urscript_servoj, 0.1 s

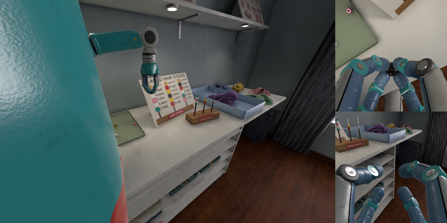R joints 4 29 -72 108 -87 -41 -123, 318 -29 147, 85 53 0, 38 -61 -70, 30, tips 0 -22 123, 22 0 123, 0 21 123, -22 0 123. L joints -1 75 6 102 -104 98 22, 333 567 243, 0 0 -100, 98 22 0, 11, tips 0 13 124, 12 0 123, 0 -12 123, -13 0 123. Torso joints 565. Base. Head 58 28. Camera 122 78 407, 47 75 -47, 85 -53 0
servoj([0.0648, 0.5069, -1.2493, 1.8911, -1.5177, -0.7202, -2.1535]) # right
rq_move(195) # right
set_thumb([0.000, -0.022, 0.123]) # right
set_index([0.022, 0.000, 0.123]) # right
set_middle([0.000, 0.021, 0.123]) # right
set_ring([-0.022, 0.000, 0.123]) # right
servoj([-0.0102, 1.3043, 0.1052, 1.7725, -1.8209, 1.7129, 0.3883]) # left
rq_move(233) # left
set_thumb([0.000, 0.013, 0.124]) # left
set_index([0.012, 0.000, 0.123]) # left
set_middle([0.000, -0.012, 0.123]) # left
set_ring([-0.013, 0.000, 0.123]) # left
set_torso([0.565])
set_base([0.000, 0.000, 0.0000])
set_head([1.0137, 0.4884])

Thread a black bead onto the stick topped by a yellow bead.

rq_move(196) # right
set_index([0.021, 0.000, 0.123]) # right
set_ring([-0.021, 0.000, 0.123]) # right
servoj([-0.0091, 1.3043, 0.1042, 1.7723, -1.8209, 1.7134, 0.3885]) # left
rq_move(255) # left
set_thumb([0.000, 0.006, 0.121]) # left
set_index([0.007, 0.000, 0.121]) # left
set_middle([0.002, -0.003, 0.119]) # left
set_ring([-0.005, 0.000, 0.120]) # left
set_base([0.060, 0.000, -0.0300])
